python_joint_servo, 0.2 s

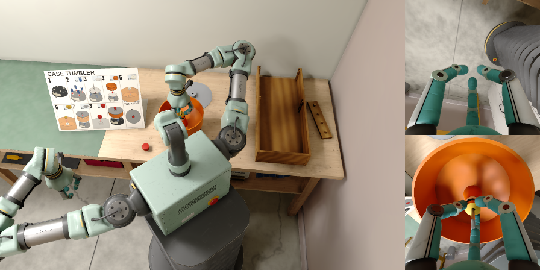R joints 108 48 -90 134 -108 111 56, 346 -191 179, 0 0 -100, -99 11 0, 22, tips 0 -19 145, 20 2 145, -11 15 145. L joints 111 76 -100 137 -117 115 -63, 314 341 141, 0 0 -100, 8 -100 0, 20, tips 0 18 147, 15 -9 147, -15 -9 146. Torso joints 343. Base. Camera -389 191 1238, 46 -31 -83, -58 -82 -2
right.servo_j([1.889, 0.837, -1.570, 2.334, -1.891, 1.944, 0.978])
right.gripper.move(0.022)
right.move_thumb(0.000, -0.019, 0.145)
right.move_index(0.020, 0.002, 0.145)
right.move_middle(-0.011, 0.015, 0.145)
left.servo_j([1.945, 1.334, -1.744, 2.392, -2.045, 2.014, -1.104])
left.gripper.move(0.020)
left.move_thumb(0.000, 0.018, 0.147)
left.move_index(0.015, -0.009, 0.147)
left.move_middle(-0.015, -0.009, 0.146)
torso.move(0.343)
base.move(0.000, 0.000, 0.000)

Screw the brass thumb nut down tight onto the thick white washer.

right.servo_j([1.888, 0.843, -1.572, 2.336, -1.893, 1.944, 0.973])
right.gripper.move(0.023)
right.move_thumb(0.000, -0.021, 0.145)
right.move_index(0.022, 0.002, 0.145)
right.move_middle(-0.012, 0.016, 0.145)
left.servo_j([1.946, 1.332, -1.744, 2.392, -2.044, 2.014, -1.102])
